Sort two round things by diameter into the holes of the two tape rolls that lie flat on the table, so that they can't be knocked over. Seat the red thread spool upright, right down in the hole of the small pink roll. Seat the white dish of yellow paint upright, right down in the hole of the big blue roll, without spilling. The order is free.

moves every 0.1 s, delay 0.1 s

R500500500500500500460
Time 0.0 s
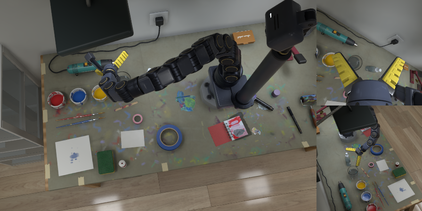C572 R458740373494557582583457535088e501684331

R498504498500500500460
R496509496499499500460
R493517493498494501500
R489526489496489502500
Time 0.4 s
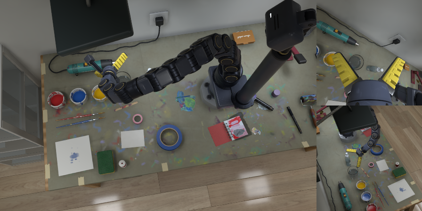C572 R456743372493557582582458537088e500686331

R486533485493483503460
R484538483492478505468
R483540483492476505500
R483540483493476506500
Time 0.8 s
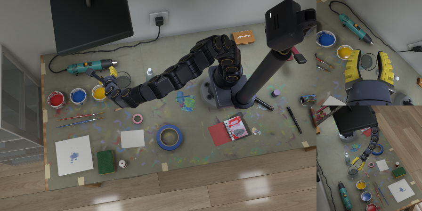C572 R450758366468564570571467562039e502692328

R483540484493476507500e505528498
R483540483494476507500e504532502
R486537485495479505500e502531505
R490529489496484504500e498524507
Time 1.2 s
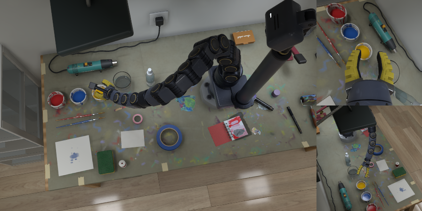C572 R442776358441565548546479586039e504705327

R492524491497489504500e495518507
R493519493498493503500e492514506
R494514494499496501500e492509505
R496507496
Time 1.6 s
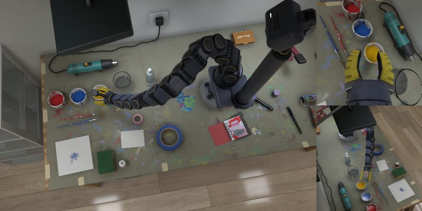C572 R439786355432564536534484593039e502714329

hold
hold
hold
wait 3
R496505502500500500484
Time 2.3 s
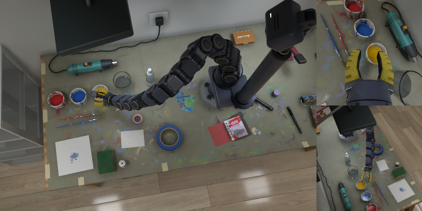C572 R438787354431564535533484593039e500715330

R492510503e487506509
R491515503e484510510
R492518501499500501500e485513510
R495518501e489514507
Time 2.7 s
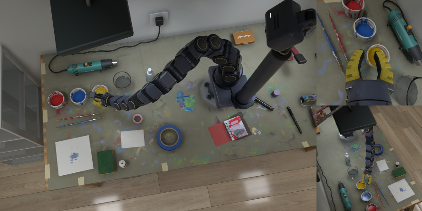C572 R435792355431564535533484593025e496718333

R498513500
R500507499
R500502500
hold
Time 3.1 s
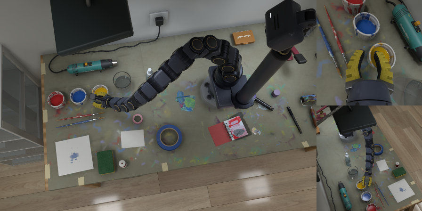C572 R434797355431563535533485593025e493722336

hold
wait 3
R500500500500500500475
hold
hold
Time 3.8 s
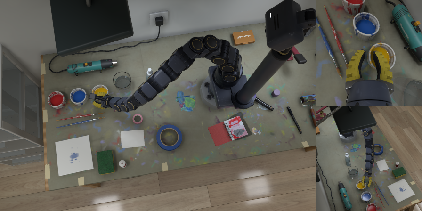C572 R434797355431563535533485593009e493722336

hold
hold
hold
R500499500
